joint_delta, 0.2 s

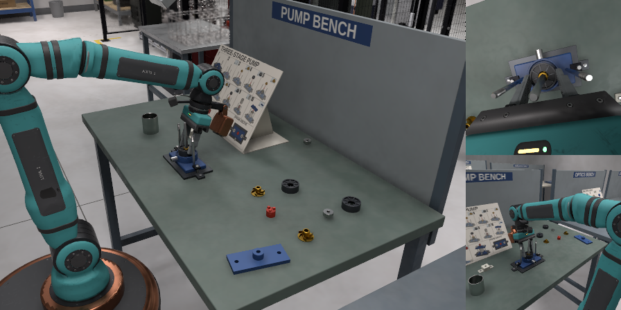R joints 8 -12 119 -1 93 -3, 443 -60 63, -34 3 -94, 9 100 0, 50. Camera -152 -1163 694, 51 72 -47, 82 -57 0

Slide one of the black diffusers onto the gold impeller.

R498499502498496502515
